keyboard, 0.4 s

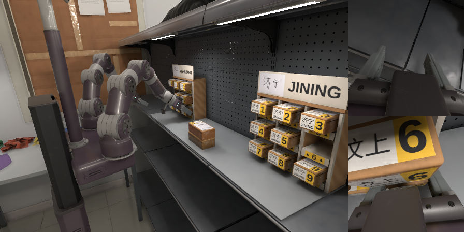R 59 372 1216, 68 66 31, 41 1 -91, 73. L -263 374 1502, 64 60 48, 62 -2 -79, 78. Base. Camera 423, -2 31 95, 100 6 0

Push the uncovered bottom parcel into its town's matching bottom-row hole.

R> z15
